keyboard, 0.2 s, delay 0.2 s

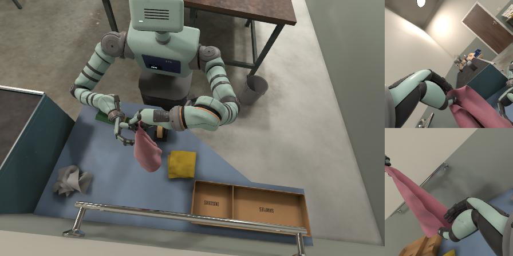R -153 667 268, 93 5 -36, -36 0 -93, 21, tips 13 23 104, 18 57 106, 3 56 105. L -99 458 219, -54 84 -3, 84 54 5, 0, tips 13 -34 103, 17 -47 104, 4 -48 104. Base. Camera 875, 10 90 43, 99 -11 0

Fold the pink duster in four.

R> d9 s4
